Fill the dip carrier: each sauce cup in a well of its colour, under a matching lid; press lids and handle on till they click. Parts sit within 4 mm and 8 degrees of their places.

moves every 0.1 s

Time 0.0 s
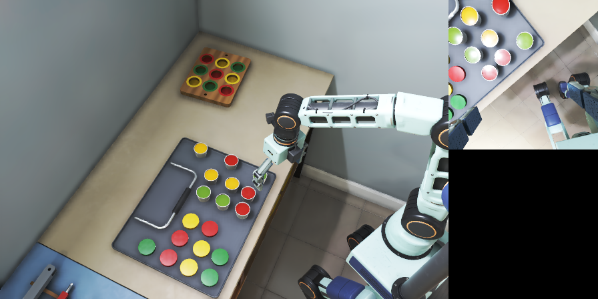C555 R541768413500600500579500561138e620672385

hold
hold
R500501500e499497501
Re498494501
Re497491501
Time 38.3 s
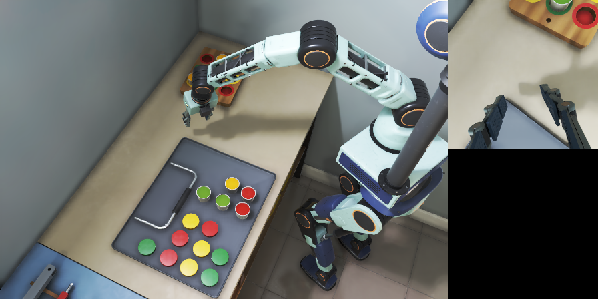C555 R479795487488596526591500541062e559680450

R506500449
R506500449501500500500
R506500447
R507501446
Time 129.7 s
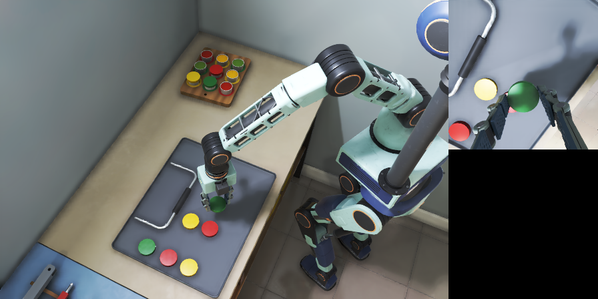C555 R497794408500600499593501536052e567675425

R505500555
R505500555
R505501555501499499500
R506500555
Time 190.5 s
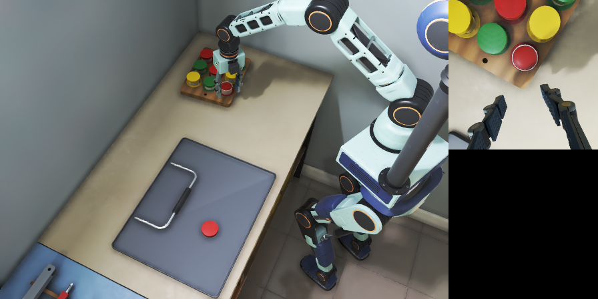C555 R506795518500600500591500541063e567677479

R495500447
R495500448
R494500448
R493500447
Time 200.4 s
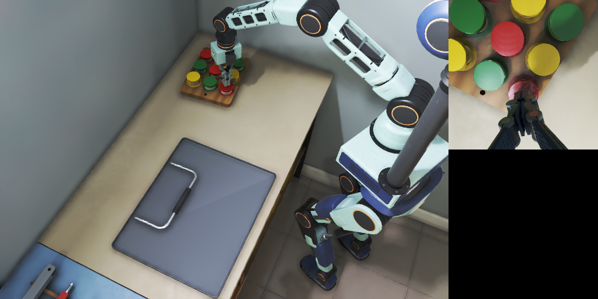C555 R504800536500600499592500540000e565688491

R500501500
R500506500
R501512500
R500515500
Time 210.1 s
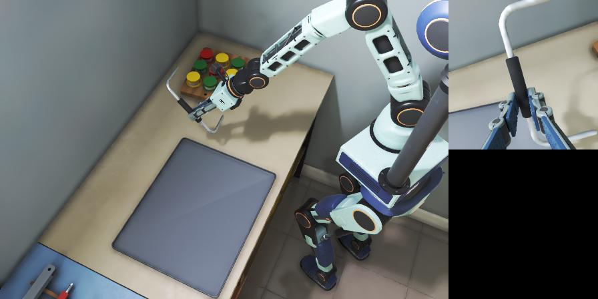C555 R479773476432573510536521591019e583656459

R504500520490512508500
R504500521490512509500
R504500522489513509500
R504499522489513509500
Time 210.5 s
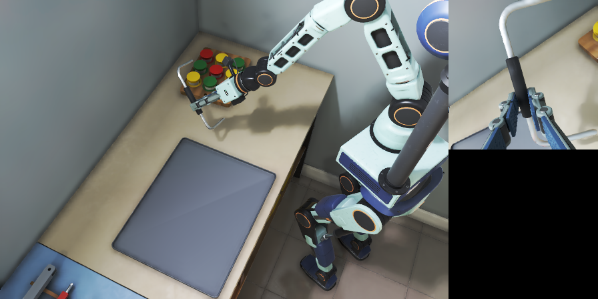C555 R481773486425565513548541577019e585657467

R505499522489512509500
R505500522489511509500
R504500523489511509500
R504499524489512510500
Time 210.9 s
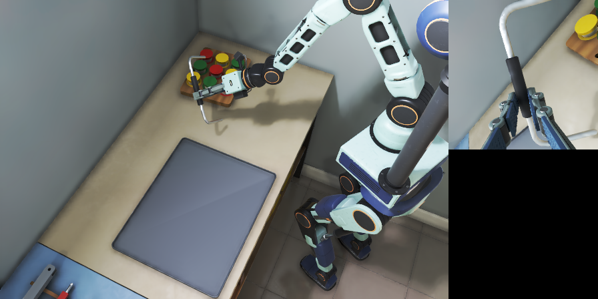C555 R483773496419556517553560560019e586659476

R505500523489511510500
R504499523489511510500
R505500524489511510500
R505500524489510511500
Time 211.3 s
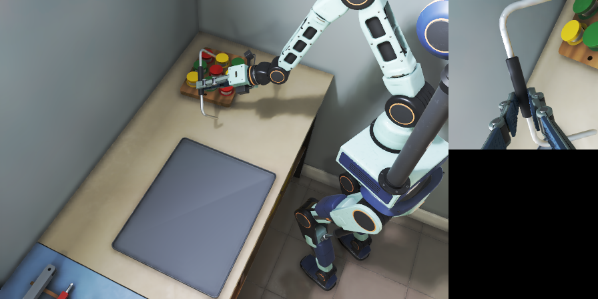C555 R485772505415547522552575542019e587663485

R505500525489509512500
R505499526490509512500
R505499526490509512500
R505499526489508513500
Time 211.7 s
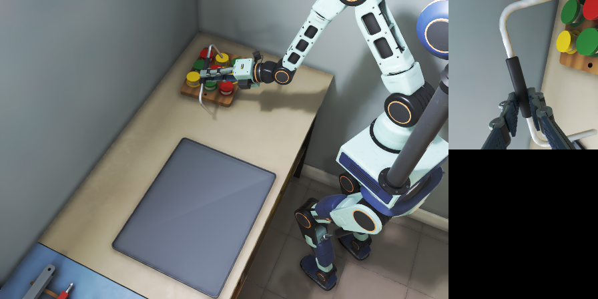C555 R488772517410533528539590519019e588669496

R506500527489507513500
R506500528490506514500
R506499530491505515500
R507500533491504515500
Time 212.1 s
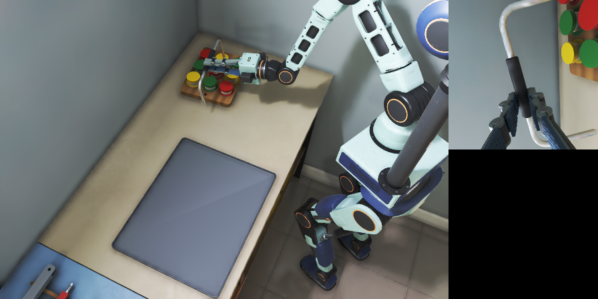C555 R491772530407518532519598502019e591679509

R508500539494503515500
R509502544497503514500
R510512545499502509500
R509521540501502503500
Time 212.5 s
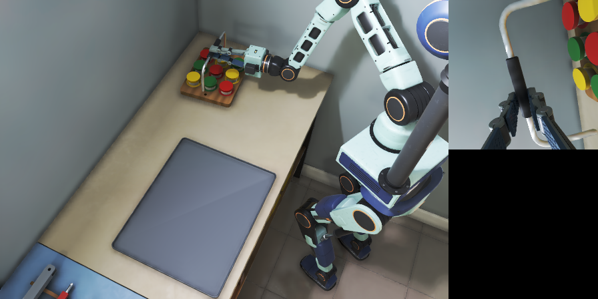C555 R494774547406504534503600497019e596692522

R506523524
R503520509
R501512501
hold
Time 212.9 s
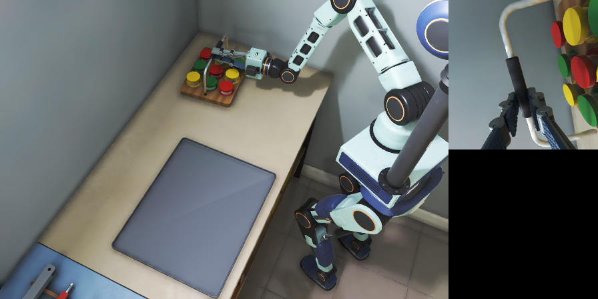C555 R496782553407503536503600498019e596700525

hold
hold
R499505500
R499510499501499499500
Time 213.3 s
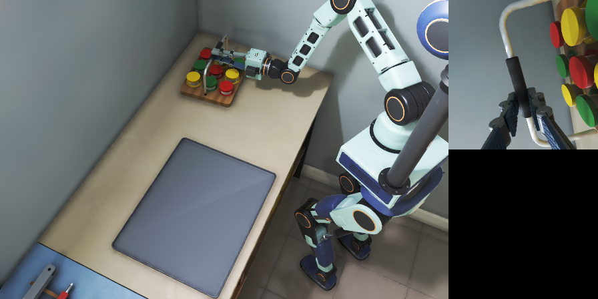C555 R496784553407504535503600498019e596701525

R499511499
R500509500500500500500
R500508500
R500507500
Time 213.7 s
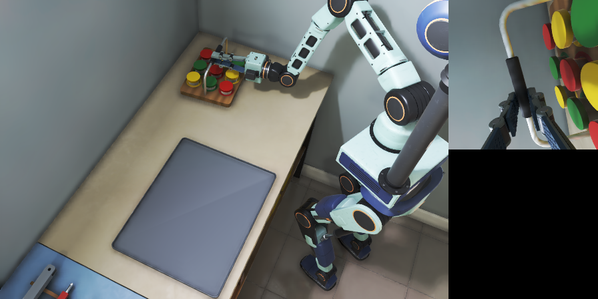C555 R496788553406504535504600499019e595704526

R500505500
hold
hold
R500503500
R500506500
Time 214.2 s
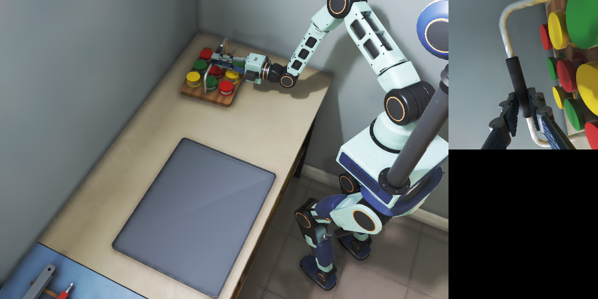C555 R496789553406504535503600499019e594706527

R500510499
R500513499
R501515499
R500515499
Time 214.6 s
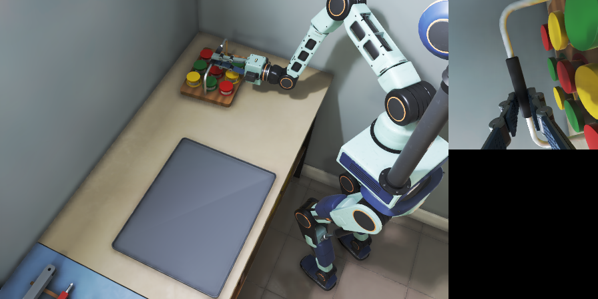C555 R496789553406501535501600500019e594708527

hold
hold
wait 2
R500510499
R500506499
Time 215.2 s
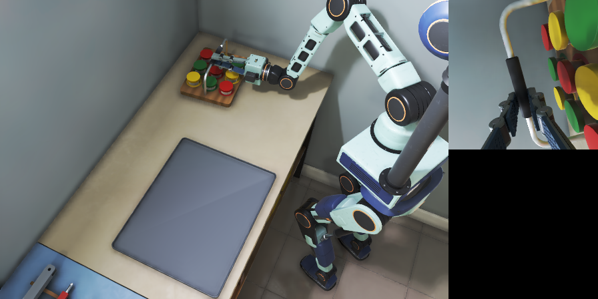C555 R496789553406500535500600500019e594709527

R500502499
R500498499
R500497499
hold
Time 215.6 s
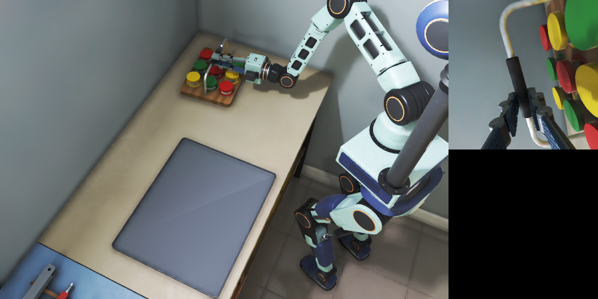C555 R496789553406504535503600499019e595706527

hold
R500499499
R500501499500500500527
hold
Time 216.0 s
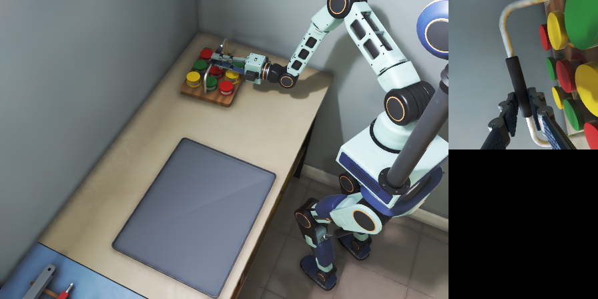C555 R496789553406504535504600498025e595706527

hold
hold
hold
hold
R502500500
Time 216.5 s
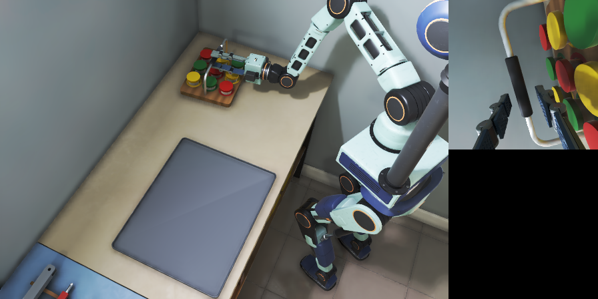C555 R496789553406504535504600498046e595706527

R509500497
R518499494500500500524
R528494490
R534488487
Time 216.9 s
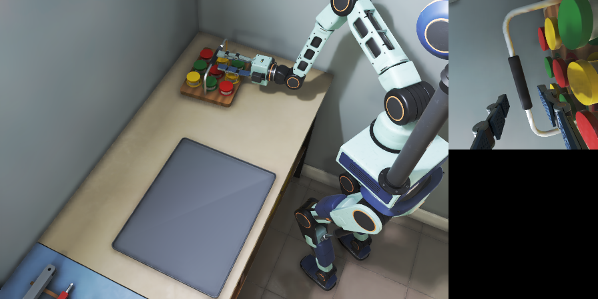C555 R503788550407504535504600498059e598703528

R532479489e515474496
R525472492
R516475494
R510482496
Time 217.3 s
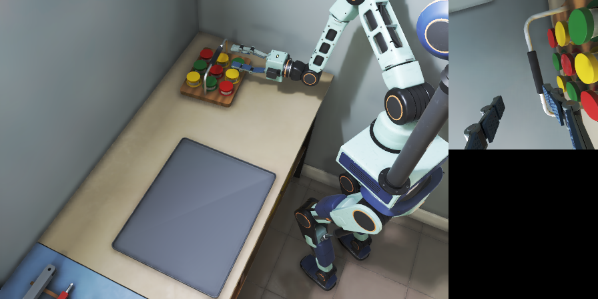C555 R515778546407504535504600498070e605691525

R504492499
hold
R499500500
hold
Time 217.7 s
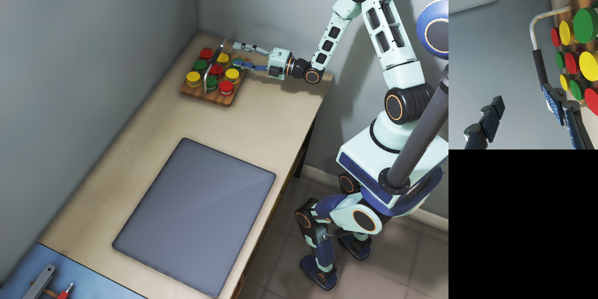C555 R516776546407504535504600498070e606689524

hold
hold
hold
hold
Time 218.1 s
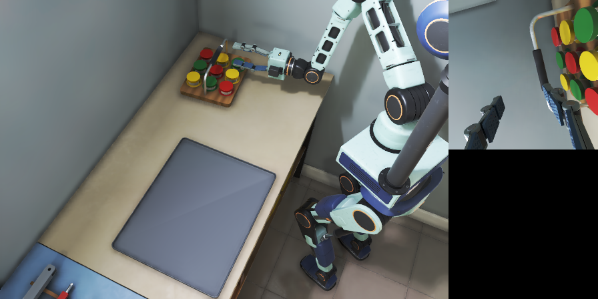C555 R515776545406504535504600498070e606690524

hold
hold
hold
hold
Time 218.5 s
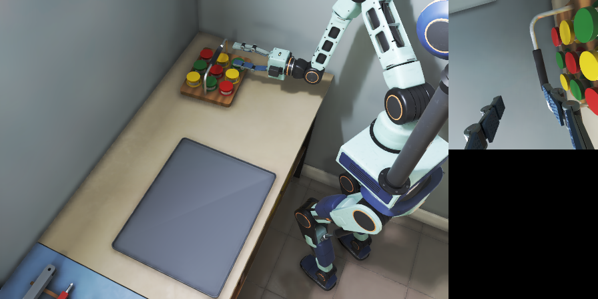C555 R515776545406504535504600498070e606690524

done
